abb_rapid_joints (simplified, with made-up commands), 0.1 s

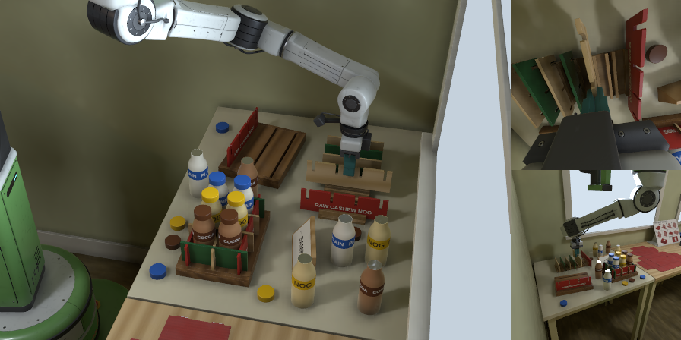R joints -48 67 98 71 -70 -75 -14, 852 62 892, 0 0 -100, -21 -98 0, 5. Torso joints 563. Base. Camera 627 -1355 2029, -1 78 -63, 100 1 0
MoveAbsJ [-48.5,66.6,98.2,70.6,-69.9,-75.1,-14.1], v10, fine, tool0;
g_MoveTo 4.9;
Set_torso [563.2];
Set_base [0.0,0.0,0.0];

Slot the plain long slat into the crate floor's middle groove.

MoveAbsJ [-49.5,70.5,97.4,74.9,-72.7,-78.3,-16.1], v300, fine, tool0;
g_MoveTo 0.0;
Set_torso [562.3];
